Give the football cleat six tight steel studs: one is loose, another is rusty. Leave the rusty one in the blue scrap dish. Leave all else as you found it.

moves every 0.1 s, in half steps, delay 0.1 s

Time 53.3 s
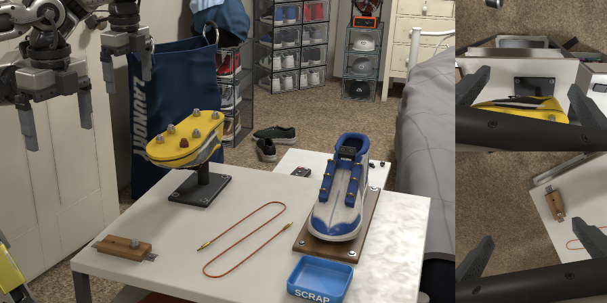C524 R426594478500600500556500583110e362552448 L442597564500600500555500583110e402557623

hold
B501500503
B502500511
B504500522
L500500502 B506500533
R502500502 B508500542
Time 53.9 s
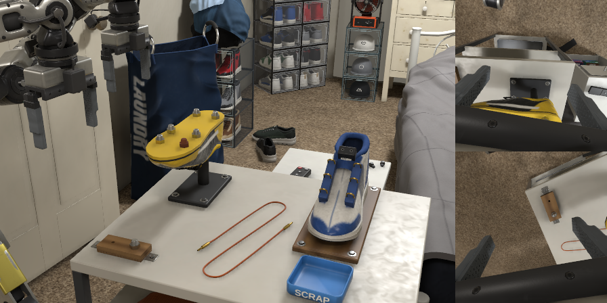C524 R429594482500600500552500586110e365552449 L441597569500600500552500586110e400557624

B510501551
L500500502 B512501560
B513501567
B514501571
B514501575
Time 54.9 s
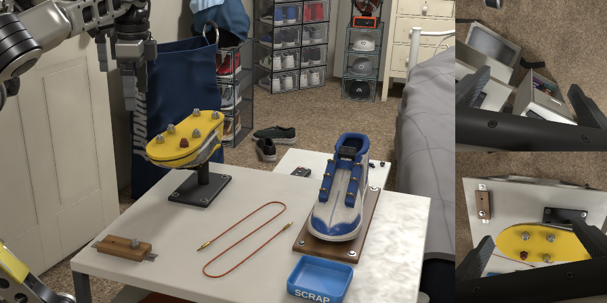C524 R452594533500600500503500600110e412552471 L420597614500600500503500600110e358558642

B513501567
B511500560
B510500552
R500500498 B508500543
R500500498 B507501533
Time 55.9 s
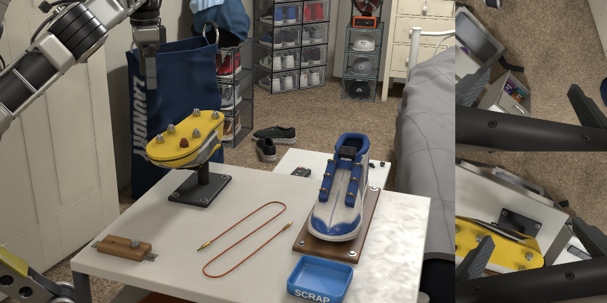C524 R453594564500600500474500597110e434552496 L399597633500600500474500597110e329557641

hold
R511502473500508500460
R521506445500518500460
R532510418500522500460
R536510405500520500500e513496411
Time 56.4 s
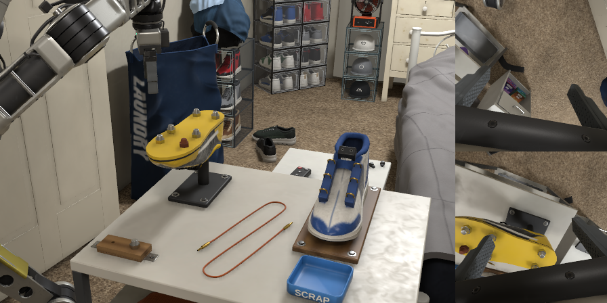C524 R456595556500600500482500598110e435551490 L399597633500600500474500597110e329557641

R539510401500520500500e507498410
R536510405500520500460e504504417
R533510412498520500463e500506429
R529508424498520500500e498506441
R522506441500520500500e497506455
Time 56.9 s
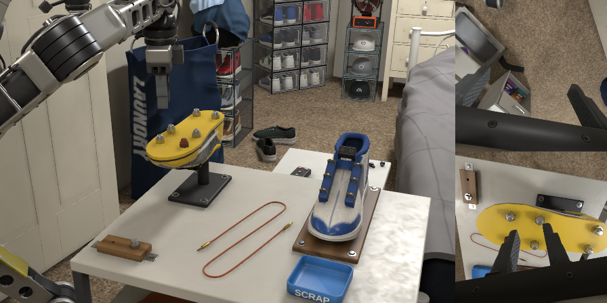C524 R466598531500600500502500600034e437552467 L399597633500600500474500597110e329558641

R518506454500520502500e495504467
R510504475498512502500e497502483
R503500492498504500500
hold
hold
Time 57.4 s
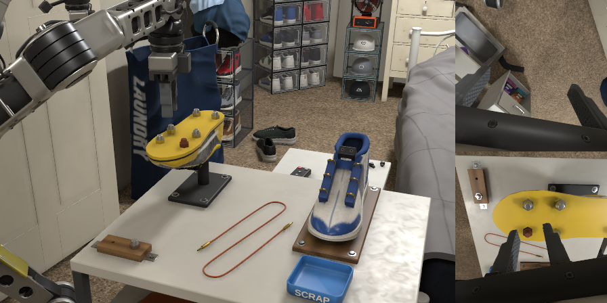C524 R469599523500600500513500599034e437553459 L399597633500600500474500597110e329557641

R500500500500546500500
R500500500500592500500
R500500500500610500500e483476507
R502502498500606500500
R514510490500580500500
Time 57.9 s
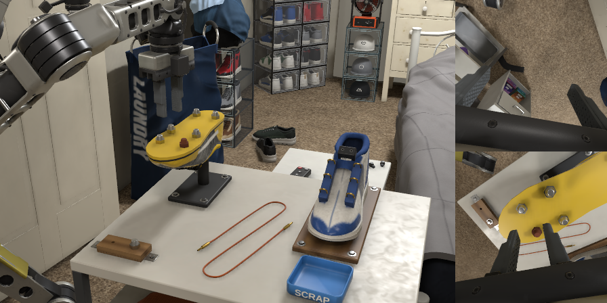C524 R469599523500600499570501571034e434550460 L399597633500600500474500597110e329557641

R527524484500552500500
R532538479500540500500
R530544481500536498500
R518546487500534498500e514522488
R507544497500534500500
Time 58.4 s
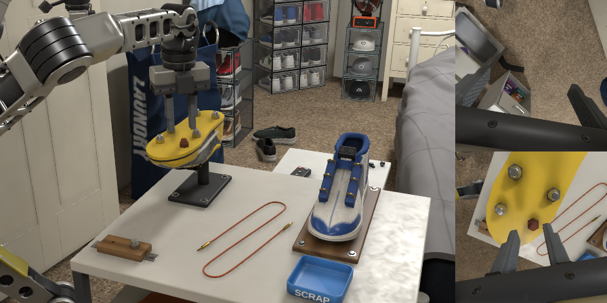C524 R476607518500600500595500531034e435551459 L399597633500600500474500597110e329557641

R500536500500526500500
R498526500500516500500
R500514500500508500500
hold
hold
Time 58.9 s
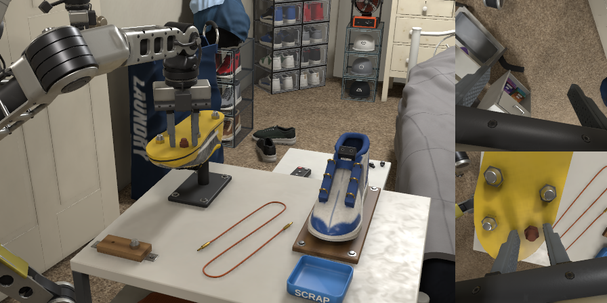C524 R476614518500600500599500514034e437554458 L399597633500600500474500597110e329557641

R500500500
R500500500500500500466
hold
hold
hold
R498500500500494500500
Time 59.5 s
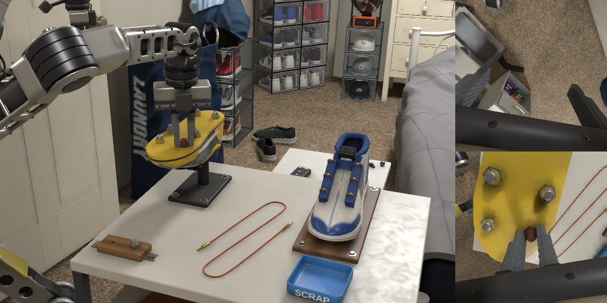C524 R476614518500600500599500514017e437554458 L399597633500600500474500597110e329557641

R498500500500458500500
R498500500500420500500
R498500500500398500500e510518491
R500500500500390500500
R500500500500388500500e510518491
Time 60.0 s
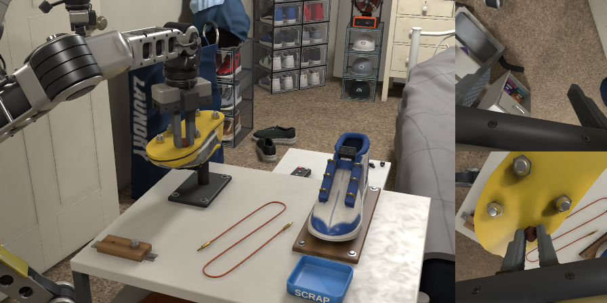C524 R476614518500600500580500560017e439557457 L399597633500600500474500597110e329557641

R500500500502388500500
R500500500500388500500
R500500500500390500500e509516497
R500500500500390502500
R500500500500388500500
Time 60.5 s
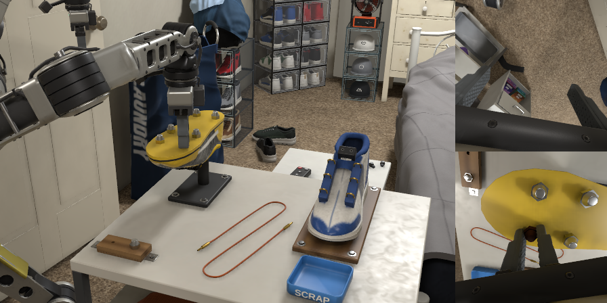C524 R476614518500600500488500599017e442562455 L399597633500600500474500597110e329557641

R500500500500388500500e507516497
R500500500500390500500
R500500500500390500500
R500500500500388500500e506512499
R500500502500388500500
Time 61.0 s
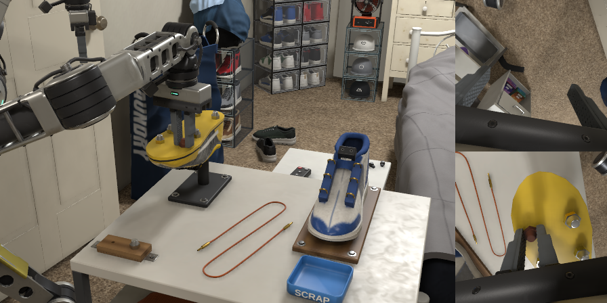C524 R476614518500600500408500540017e444567454 L399597633500600500474500597110e329557641

R500500502500388500500
R500500502500390500500e504512501
R498500502500390500500
R498500502500388500500
R498500502500388500500e504512499
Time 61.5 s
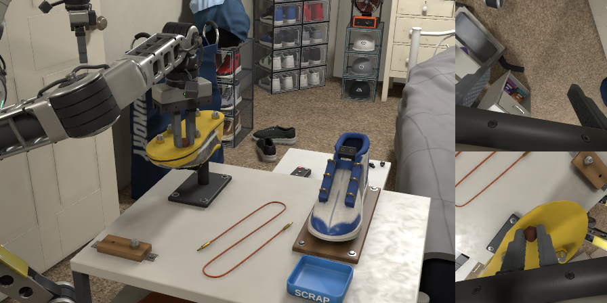C524 R476614518500600500419500441017e445571454 L399597633500600500474500597110e329558641

R498500502500388500500
R498500500500388500500
R498500500500388500500e504510501
R498500500500390500500
R498500500500394500500
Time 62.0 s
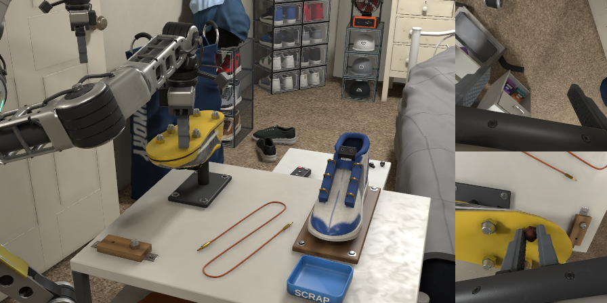C524 R476614518500600500511500401017e447574454 L399597633500600500474500597110e329557641

R498500500500404500500e502506500
R498500500500440500500
hold
hold
hold
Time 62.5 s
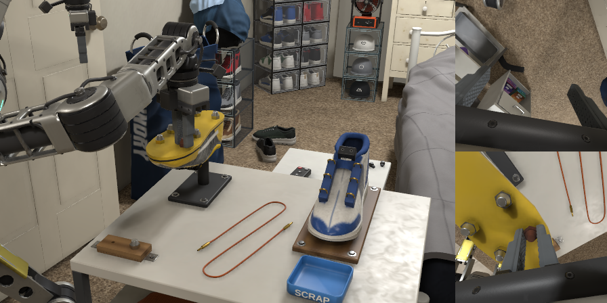C524 R476614518500600500570500429017e447576454 L399597633500600500474500597110e329557641

R498500500500500500510
R498500500500500500509
hold
hold
R500500500500520500500
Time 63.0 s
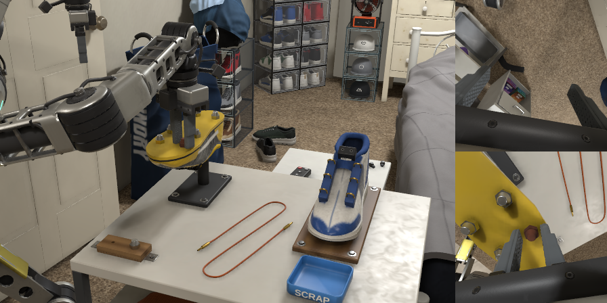C524 R476614518500600500570500429027e447576454 L399597633500600500474500597110e329557641

R500500500500554500500
R500500500500582500500
R500500500500600500500e496486499
R500500500500608500500
R500500500500612500500
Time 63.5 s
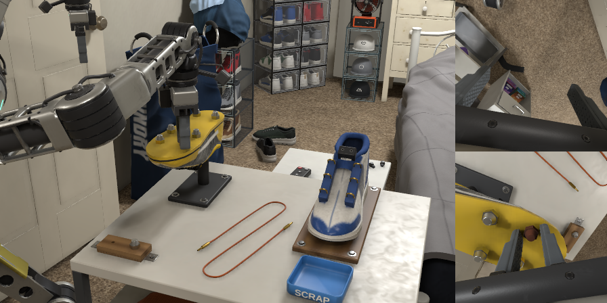C524 R476614518500600500512500401026e447575454 L399597633500600500474500597110e329557641

R500500500500612500500e494486499
R500500500500610500500
R500500502500610500500
R500500500500612500500e494484501
R500500500500612500500
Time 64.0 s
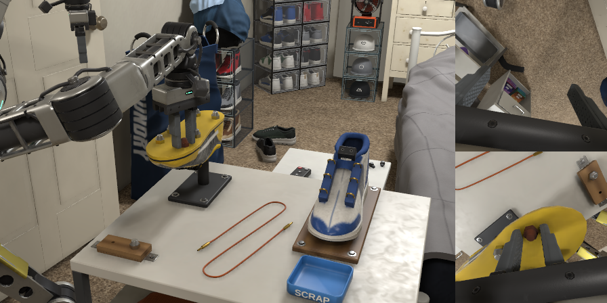C524 R476614518500600500420500440026e446572454 L399597633500600500474500597110e329557641

R500498500500610500500
R500500500500610500500e494484501
R500500500502612500500
R500500500502612500500
R500500498500612500500e491482503
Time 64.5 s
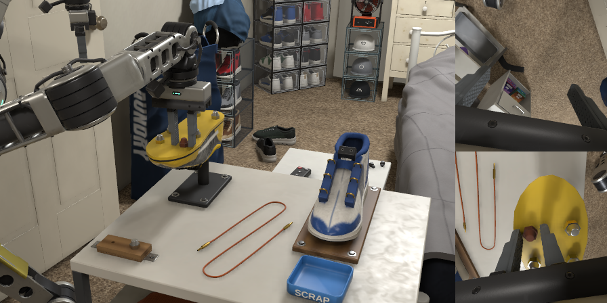C524 R476614518500600500408500539026e444567454 L399597633500600500474500597110e329557641

R500500500500610500500
R500498500500610500500
R500500500500612500500e493482505
R500500500500612500500
R500500500500610500500e489480504
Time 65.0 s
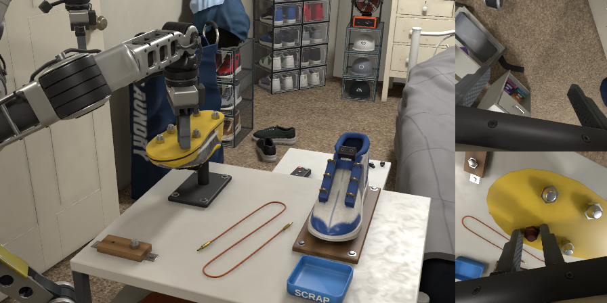C524 R476614518500600500488500599026e442563455 L399597633500600500474500597110e329557641

R502500500502610500500
R500500500502612500500e489478504
R498500500500612500500
R498500500500604500500
R500500500500594500500e490482509
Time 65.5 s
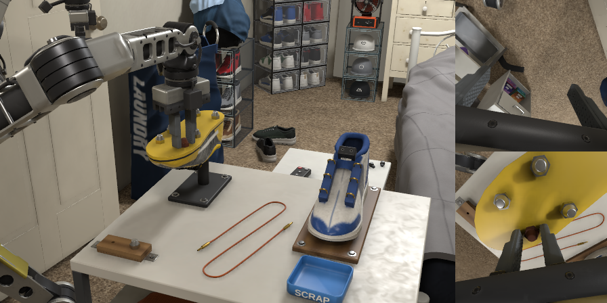C524 R476614518500600500579500561026e439557456 L399597633500600500474500597110e329557641

R502500500500568500500
R500500500500532500500
hold
hold
R500500500500500500474
